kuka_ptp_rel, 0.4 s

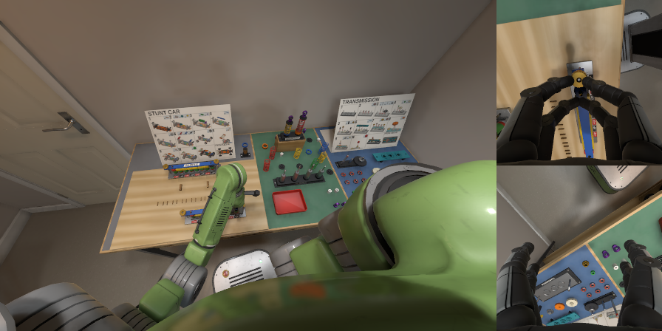R joints 85 -26 77 66 108 162 -25, 109 -565 178, 0 0 -100, 68 73 0, 126, tips 18 -74 147, 18 74 147, -18 74 147, -18 -74 147. L joints -42 -12 38 91 115 155 138, 349 -51 104, 1 -3 -100, -95 31 -2, 10, tips 18 11 144, 18 -15 146, -18 -4 146, -18 6 146. Torso joints 781. Base. Camera 94 -21 796, 53 -16 -84, -29 -96 0

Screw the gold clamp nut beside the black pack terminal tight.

L: PTP_REL {A1 0.29, A2 -0.60, A3 4.08, A4 -4.81, A5 2.73, A6 -3.09, A7 -25.19}
L: GRIP(0.0)
L: SET_thumb({thumb_x -0.1, thumb_y -3.1, thumb_z -2.0})
L: SET_index({index_x 0.0, index_y 4.0, index_z -3.0})
L: SET_middle({middle_x 0.0, middle_y 4.2, middle_z -3.2})
L: SET_ring({ring_x 0.0, ring_y -4.1, ring_z -4.1})
